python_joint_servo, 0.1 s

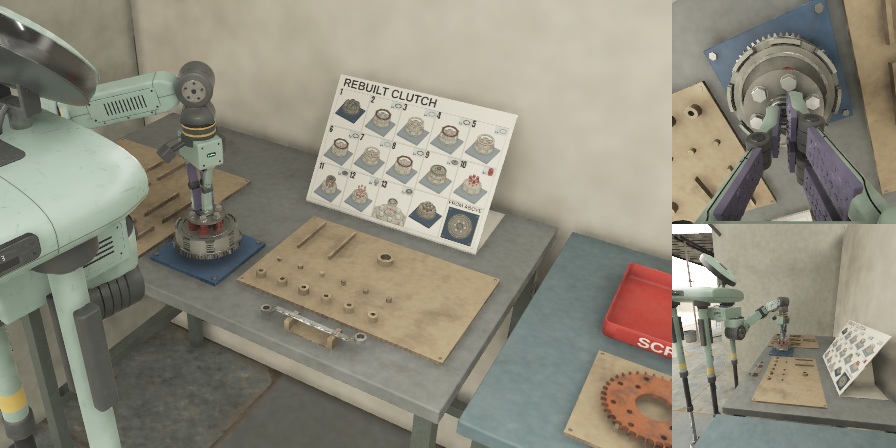R joints -83 106 61 124 60 103 147, 549 97 116, 0 0 -100, 26 96 0, 4. Torso joints 585. Base. Camera -301 -855 856, 68 50 -53, 61 -79 3
arm.servo_j([-1.456, 1.855, 1.069, 2.159, 1.040, 1.800, 2.569])
arm.gripper.move(0.004)
torso.move(0.585)
base.move(0.000, 0.000, 0.000)

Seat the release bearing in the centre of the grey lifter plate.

arm.servo_j([-1.456, 1.842, 1.087, 2.172, 1.055, 1.789, 2.567])
arm.gripper.move(0.005)
